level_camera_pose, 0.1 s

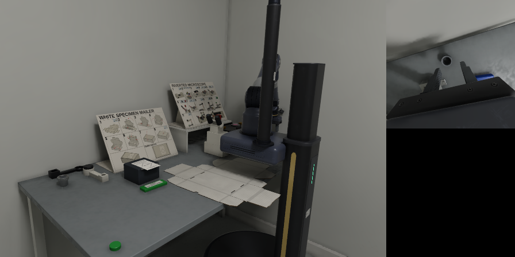R 561 435 1808, 10 99 9, 73 -1 -68, 49. Base. Camera 1265, 0 22 97, 100 -2 0
R640609702510599509573499432049 B500500500

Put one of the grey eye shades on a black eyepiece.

R640610702510599510573500432049
